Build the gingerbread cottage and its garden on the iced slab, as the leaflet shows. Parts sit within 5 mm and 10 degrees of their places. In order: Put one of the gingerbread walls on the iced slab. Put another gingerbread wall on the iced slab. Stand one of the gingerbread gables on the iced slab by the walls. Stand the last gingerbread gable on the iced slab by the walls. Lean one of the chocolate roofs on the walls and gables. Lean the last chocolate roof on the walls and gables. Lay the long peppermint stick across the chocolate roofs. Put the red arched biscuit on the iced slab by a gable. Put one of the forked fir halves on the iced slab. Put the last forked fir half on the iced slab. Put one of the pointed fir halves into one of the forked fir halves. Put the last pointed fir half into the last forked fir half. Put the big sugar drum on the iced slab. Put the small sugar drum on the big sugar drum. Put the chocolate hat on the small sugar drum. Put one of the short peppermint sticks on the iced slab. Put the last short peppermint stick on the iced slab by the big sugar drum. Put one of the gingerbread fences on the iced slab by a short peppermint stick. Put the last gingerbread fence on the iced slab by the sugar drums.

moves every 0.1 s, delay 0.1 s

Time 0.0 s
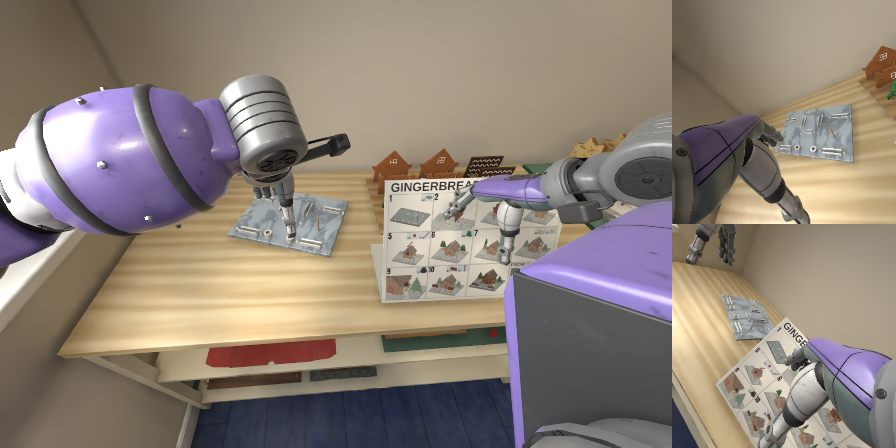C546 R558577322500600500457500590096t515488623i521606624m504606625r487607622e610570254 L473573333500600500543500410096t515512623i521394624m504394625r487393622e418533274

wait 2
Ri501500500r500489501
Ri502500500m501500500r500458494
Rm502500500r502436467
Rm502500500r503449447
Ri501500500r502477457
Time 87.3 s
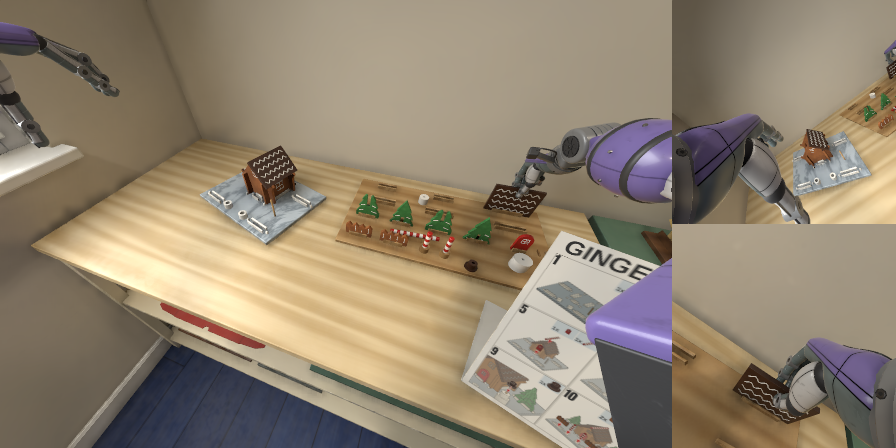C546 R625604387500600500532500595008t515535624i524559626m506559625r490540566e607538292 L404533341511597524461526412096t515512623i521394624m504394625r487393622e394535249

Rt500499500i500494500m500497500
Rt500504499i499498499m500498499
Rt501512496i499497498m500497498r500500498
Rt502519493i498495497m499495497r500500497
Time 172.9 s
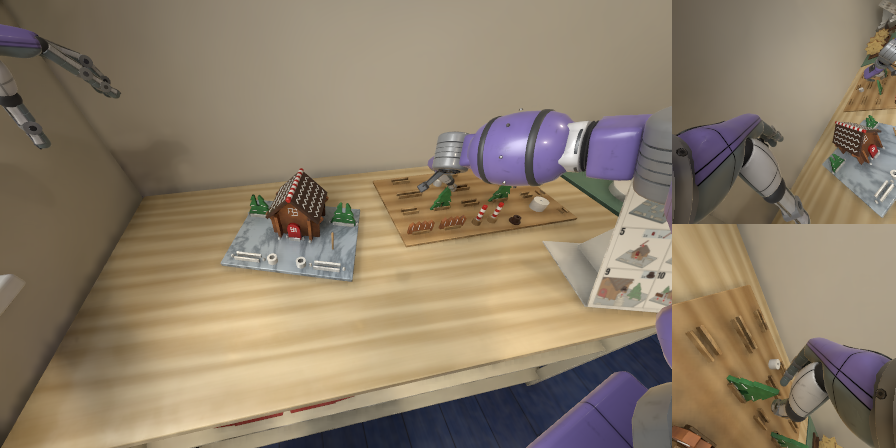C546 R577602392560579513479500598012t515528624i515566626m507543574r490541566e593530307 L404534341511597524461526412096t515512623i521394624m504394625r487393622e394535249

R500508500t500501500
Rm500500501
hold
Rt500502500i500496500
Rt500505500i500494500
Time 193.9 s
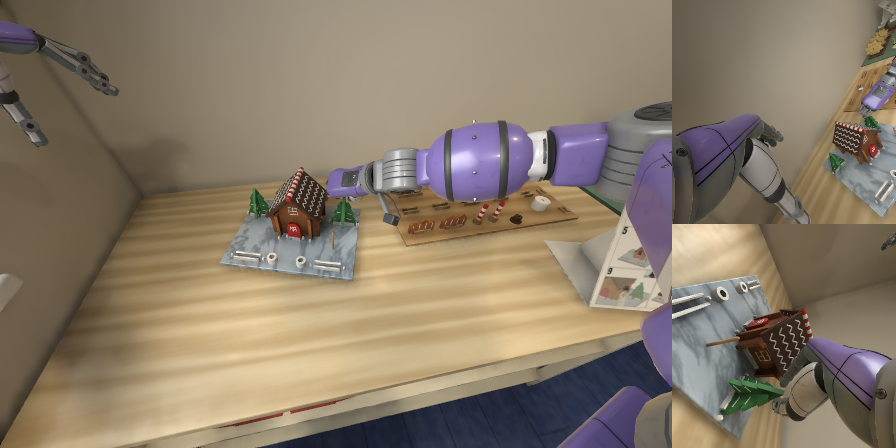C546 R503598373505579561401494515009t515530624i515563625m506544572r490540565e587532311 L404533340511597524461526412096t515512623i521394624m504394625r487393622e394535249

R500462500e505480496
R501465500m500500501e505483496
R500472500
R500482500
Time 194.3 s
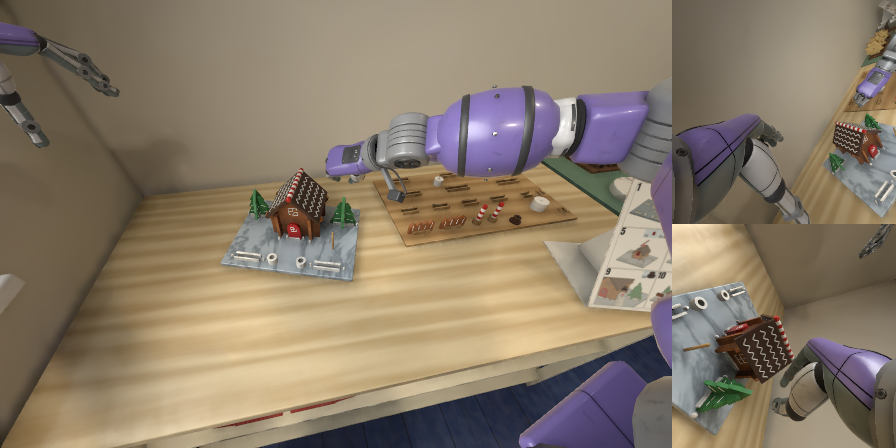C546 R503585373505579561401494515009t515530624i515563625m506544573r490540566e589525310 L404533341511597524461526412096t515512623i521394624m504394625r487393622e394535249

hold
R500497500
hold
hold
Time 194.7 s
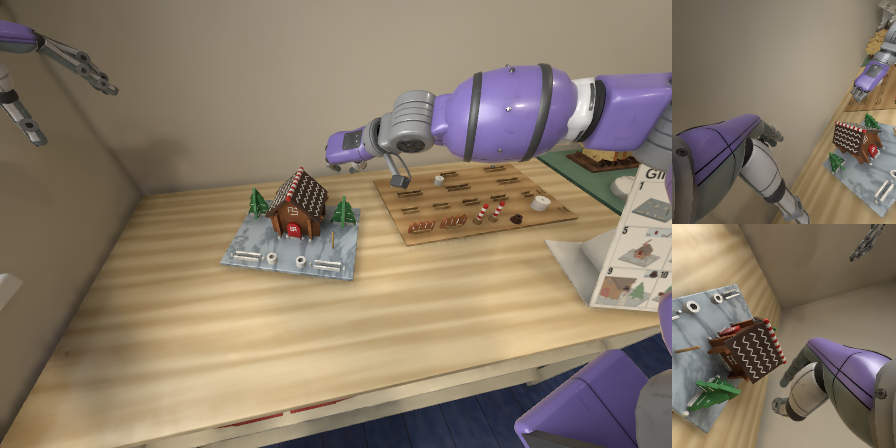C546 R503577373505579561401495515008t515530624i515563625m507544574r490540566e590522309 L404533340511597524461526412096t515512623i521394624m504394625r487393622e394535249

B499498503
B496494512
B492487524
B488480537
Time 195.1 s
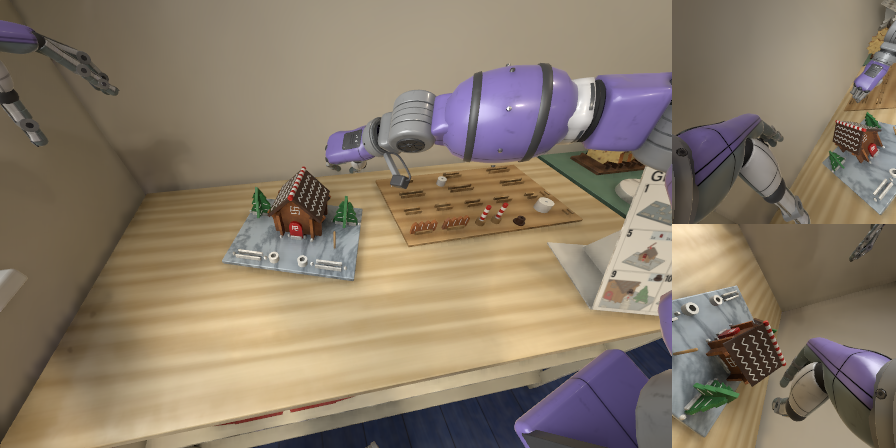C546 R503577372505579561401495515008t515530624i515563625m507544574r490540566e590522308 L404533340511597524461526412096t515512623i521394624m504394625r487393622e394535250

B484475547
B481470557
B480466563
B479463568
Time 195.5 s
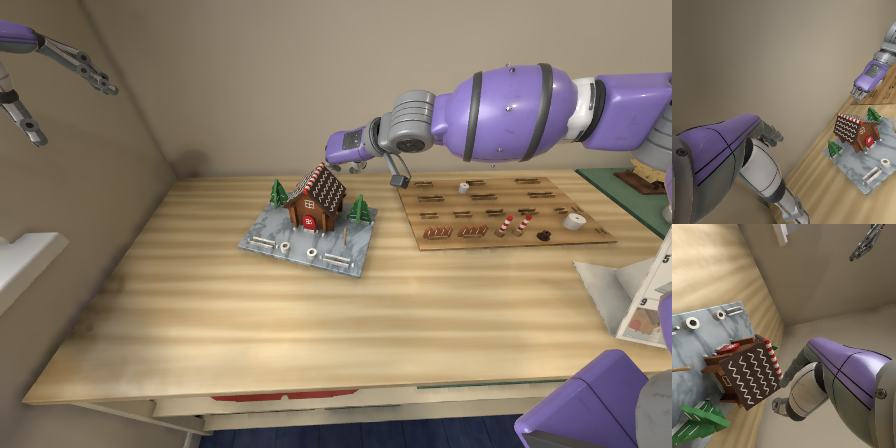C546 R503577373505579561401495515008t515530624i515563625m507544574r490540566e590522309 L404533340511597524461526412096t515512623i521394624m504394625r487393622e394535249

B478462570
B479464568
B480466565
B482470557
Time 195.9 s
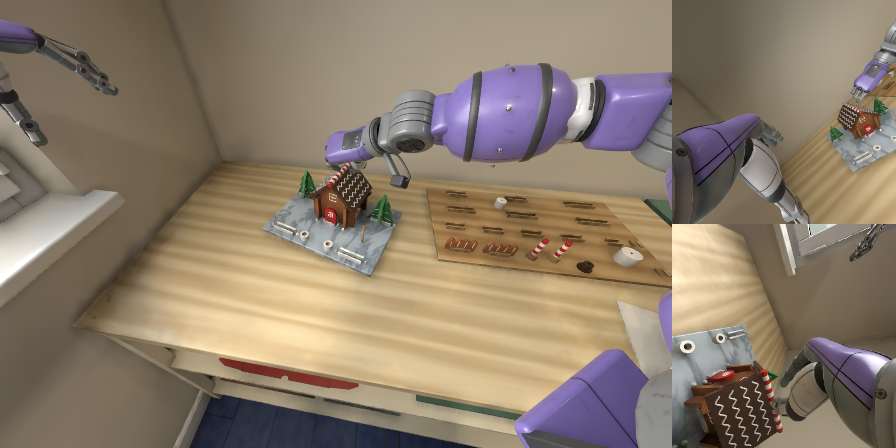C546 R503577373505579561401494515008t515530624i515563625m507544574r490540566e589522309 L404533340511597524461526412096t515512623i521394624m504394625r487393622e394535249

B485474549
B487479540
B491486527
B496493513
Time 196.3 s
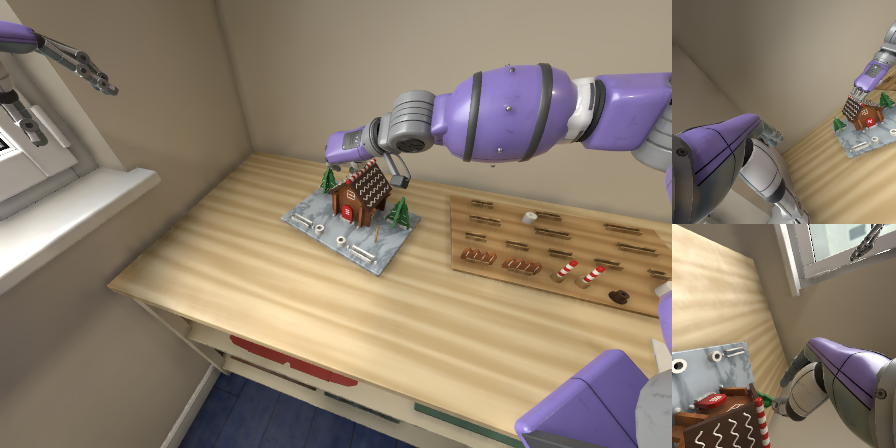C546 R503577372505579561401494515008t515530624i515563625m507544574r490540566e589522309 L404533340511597524461526412096t515512623i521394624m504394625r487393622e393535250

hold
hold
hold
hold
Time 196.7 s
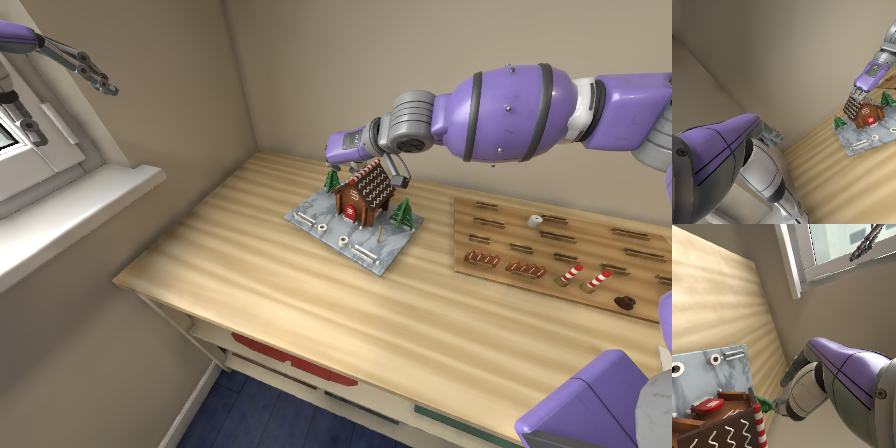C546 R503577372505579561401495515008t515530624i515563625m507544574r490540566e590522309 L404533340511597524461526412096t515512623i521394624m504394625r487393622e394535249

hold
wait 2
Ri500501500
Rt500494502i500508502m499499506
Rt500481503i499522503m499504524
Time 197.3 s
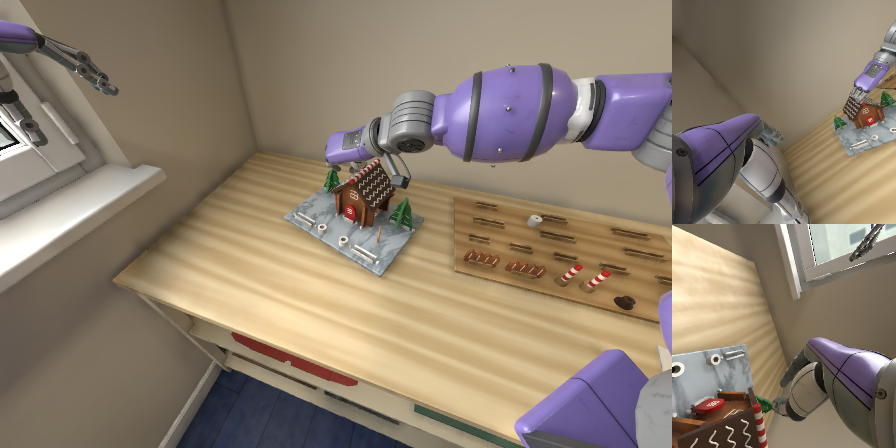C546 R503577372505579561401494515009t515530624i515563625m507544574r490540566e590522309 L404533340511597524461526412096t515512623i521394624m504394625r487393622e394535249

Rt500468501i505533501m498527544
Rt500465497i505531497m498550543
Ri508521496m499552526
Rm503536506
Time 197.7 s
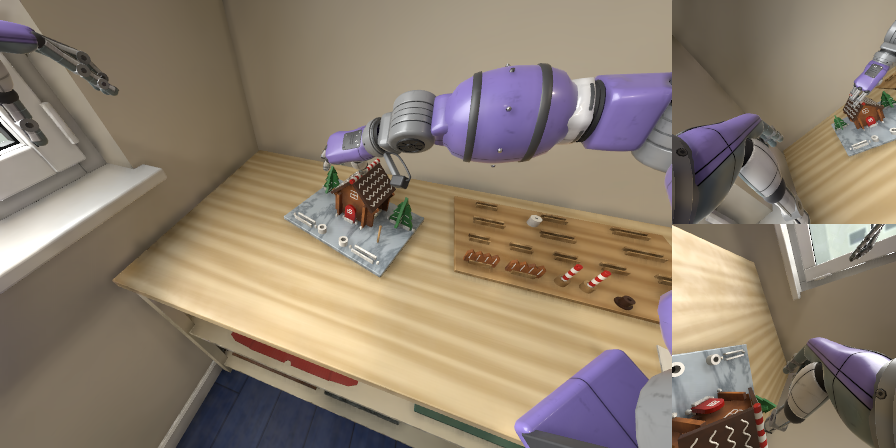C546 R503577372505579561401494515066t515501626i519596627m503567618r490540566e590522309 L404533340511597524461526412096t515512623i521394624m504394625r487393622e394535249

Rm502519500
Rm502509500
hold
hold
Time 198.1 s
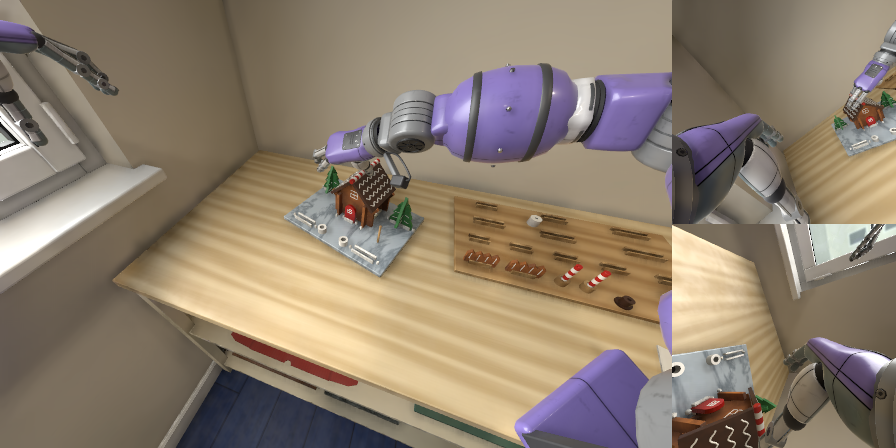C546 R503577372505579561401494515096t515489623i523606624m506605625r490540566e590522309 L404533340511597524461526412096t515512623i521394624m504394625r487393622e394535249

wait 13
R501500501
R508500506499505501500
R525501517496514502500
R549502530493527505500
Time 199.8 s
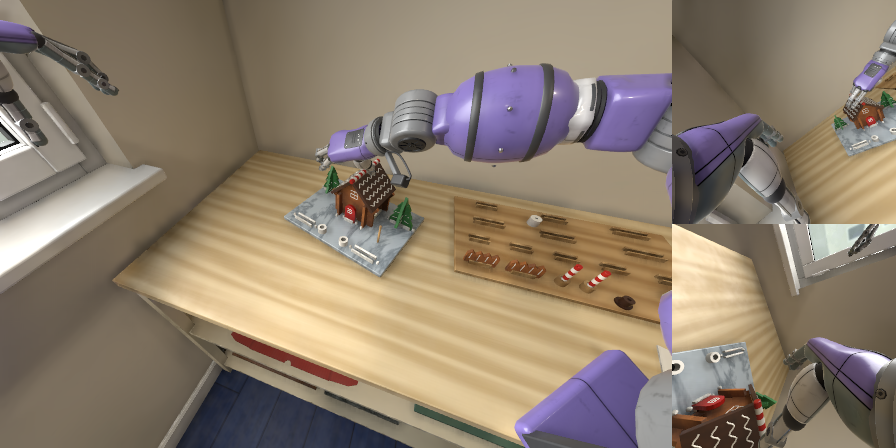C546 R506577374507580560402494520096t515488623i523606624m506606626r490540566e590522309 L404533340511597524461526412096t515512623i521394624m504394625r487393622e394535249

R576503540490540508500e517512487
R605505541488552510500e522514482
R634505533488563513500e525513477
R657504516490572515500e527512471
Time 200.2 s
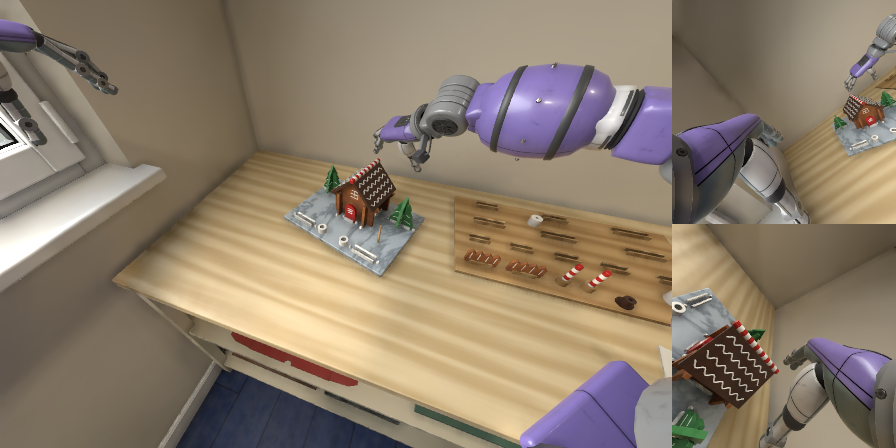C546 R543579389527590534434491575096t515488623i523606624m506606626r490540566e597526304 L404532340511597524461526412096t515512623i521394624m504394625r487393622e394534249

R678501493492582516500e528507467
R682495463496585514500e527501464
R681486434500589512500
R664477411504588509500e523493461 Le500501500
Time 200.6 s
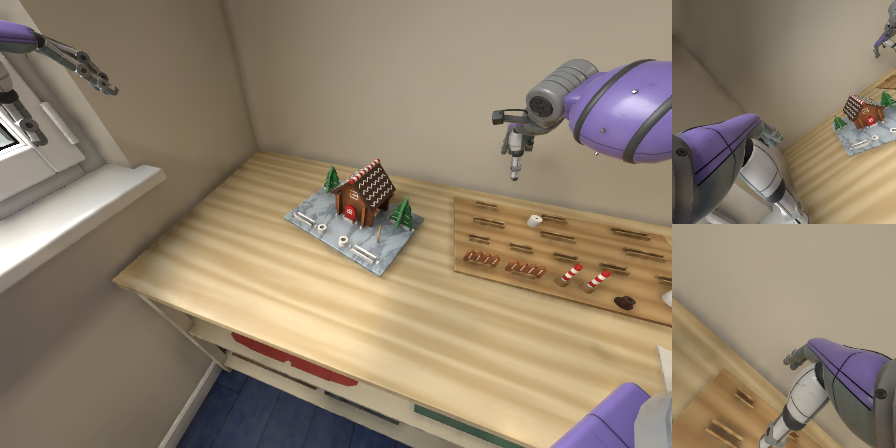C546 R616579381519598492548498588096t515488623i523606624m506606626r490540566e609529290 L404533340511597524461526412096t515512623i521394624m504394625r487393622e394535249

R635470398507581505500e518487464
R610463393507575501500e514483467
R582461398508566499500e511483470
R555465413507554498500e507484475
